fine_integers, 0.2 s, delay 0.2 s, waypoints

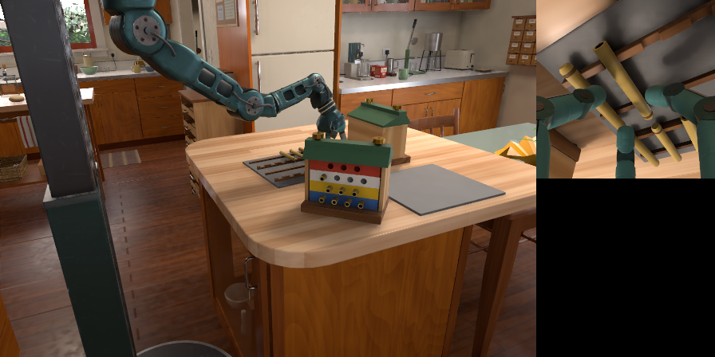R 667 113 965, 9 20 -98, -57 81 11, 43, tips 0 -30 152, 26 15 152, -26 15 152. Base. Camera -23 -971 1377, 36 86 -37, 92 -40 -3
66701,11260,96542,-8809,28484,2462,4302,0,-2989,15245,2585,1492,15232,-2573,1485,15238,0,0,0

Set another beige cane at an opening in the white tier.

66733,11121,93932,-8803,28496,2464,3174,0,-2187,15145,1804,1038,15083,-1853,1030,15092,1,1,0
